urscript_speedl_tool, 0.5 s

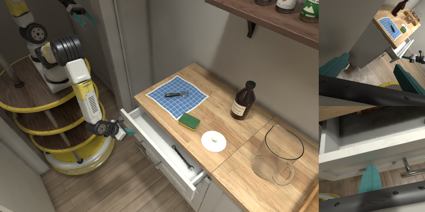R -175 977 663, 50 77 39, 62 0 -78, 0. L -466 655 1295, 69 57 -45, -26 -38 -89, 110. Camera 1018, -2 75 66, 100 2 0

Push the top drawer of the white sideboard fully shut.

speedl(in_tool([0.121, -0.001, 0.103, 0.00, 0.00, 0.00]), a=5) # right
rq_move(254) # right
speedl(in_tool([0.000, 0.000, -0.001, 0.00, 0.00, 0.00]), a=5) # left
rq_move(0) # left
